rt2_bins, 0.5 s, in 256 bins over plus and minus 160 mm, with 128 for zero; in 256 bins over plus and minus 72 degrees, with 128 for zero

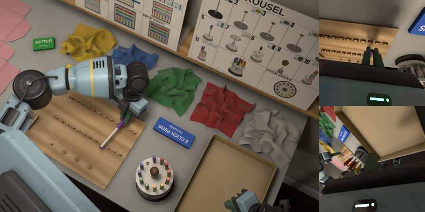R 625 -159 169, -10 51 -86, -11 -86 -50, 0. L 555 282 67, -39 -9 -92, 25 -97 -1, 10. Base. Camera 380 -150 1163, 25 33 -91, 80 -60 0

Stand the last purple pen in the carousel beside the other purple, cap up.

0 128 128 128 128 128 128 254 123 105 174 135 97 84 255 128 128 128
